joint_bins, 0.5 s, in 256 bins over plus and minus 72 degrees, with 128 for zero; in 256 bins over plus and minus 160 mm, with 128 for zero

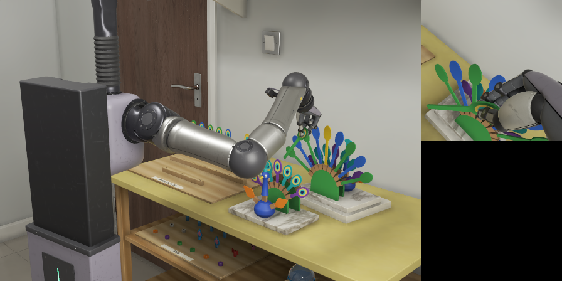R joints 150 102 57 109 -96 -75 25, 441 -391 236, 11 21 -97, 98 -19 7, 0, tips 13 34 104, 21 43 105, 5 44 105, -9 36 47. Torso joints 732. Base. Camera -982 -1111 660, 77 57 -27, 59 -80 -1

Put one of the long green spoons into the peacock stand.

127 141 134 88 153 123 87 0 128 128 128 128 127 128 128 128 128 128 128 128 128 128 128 128
